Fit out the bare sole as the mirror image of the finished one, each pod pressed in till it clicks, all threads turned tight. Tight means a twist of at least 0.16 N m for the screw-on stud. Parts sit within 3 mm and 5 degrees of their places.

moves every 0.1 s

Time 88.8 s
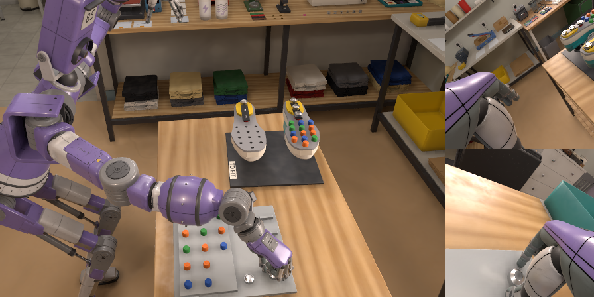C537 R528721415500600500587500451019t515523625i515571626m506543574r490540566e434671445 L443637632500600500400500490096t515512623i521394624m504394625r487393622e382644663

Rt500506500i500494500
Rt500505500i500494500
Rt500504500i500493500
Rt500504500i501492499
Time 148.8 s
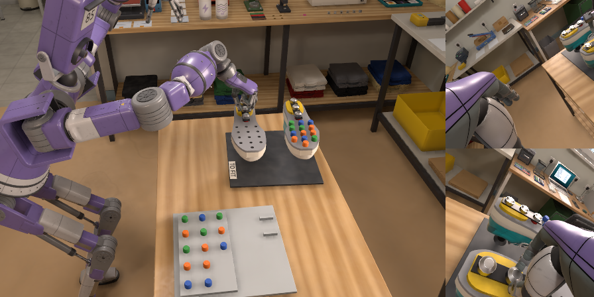C537 R515685553500600500599500484008t514530624i516561625m507545562r490543556e449649494 L443637631500600500400500490096t515512623i521394624m504394625r487393622e382644662

R500500503500506500500
R500500503500509500500
R500500503500513500500
R500500503500515500500t511536483
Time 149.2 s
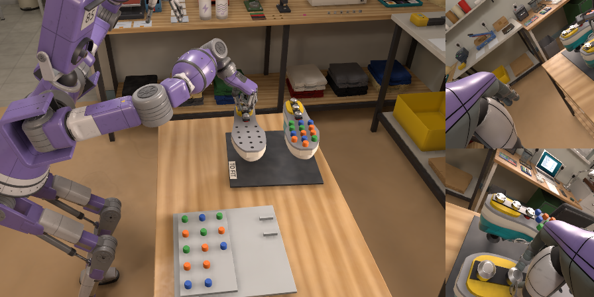C537 R515685553500600500595500468008t511530623i516561625m507545562r490543556e449648498 L443637631500600500400500490096t515512623i521394624m504394625r487393622e382644663

R500500503500514499500e498495518
R500500503500509500500
R500500500500497501500t516535483
hold
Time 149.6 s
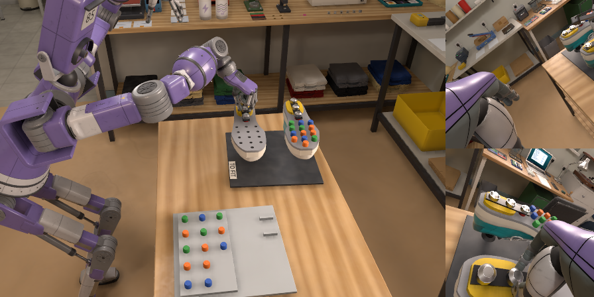C537 R515685553500600500593500464008t510530623i516560625m507545562r490543556e448647501 L443637632500600500400500490096t515512623i521394624m504394625r487393622e382644663

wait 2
Rt516536483i507469484
R500500501t512524491i504479491
R500500502t503506499i501495499
R500500503500499500500t500499500i500501500
R500500504500495500500t499499500i498501500
